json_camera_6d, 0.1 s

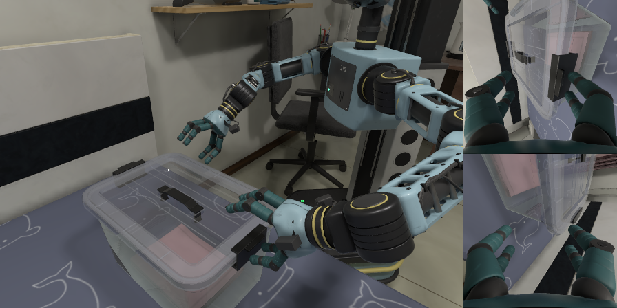R -108 -16 873, -65 76 -10, -51 -53 -68, 86, tips 19 -51 131, 19 51 131, -19 51 131, -19 -51 131. L 35 133 521, -66 20 72, 41 91 12, 85, tips 19 50 131, 19 -51 131, -19 -51 131, -19 51 131. Camera 833, 0 -88 -47
{"right": {"position": [-0.108, -0.016, 0.873], "rotation": [0.568, 0.386, -0.727, -0.511, -0.527, -0.679], "gripper": 0.086, "thumb": [0.019, -0.051, 0.131], "index": [0.019, 0.051, 0.131], "middle": [-0.019, 0.051, 0.131], "ring": [-0.019, -0.051, 0.131]}, "left": {"position": [0.035, 0.133, 0.521], "rotation": [0.630, -0.374, 0.681, 0.405, 0.906, 0.123], "gripper": 0.085, "thumb": [0.019, 0.050, 0.131], "index": [0.019, -0.051, 0.131], "middle": [-0.019, -0.051, 0.131], "ring": [-0.019, 0.051, 0.131]}}

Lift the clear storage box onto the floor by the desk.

{"right": {"position": [-0.117, -0.006, 0.860], "rotation": [0.574, 0.389, -0.720, -0.519, -0.507, -0.688], "gripper": 0.079, "thumb": [0.019, -0.047, 0.131], "index": [0.019, 0.047, 0.131], "middle": [-0.019, 0.047, 0.131], "ring": [-0.019, -0.046, 0.131]}, "left": {"position": [0.018, 0.158, 0.499], "rotation": [0.536, -0.408, 0.739, 0.499, 0.859, 0.113], "gripper": 0.078, "thumb": [0.019, 0.045, 0.131], "index": [0.019, -0.047, 0.131], "middle": [-0.019, -0.047, 0.131], "ring": [-0.019, 0.047, 0.131]}}
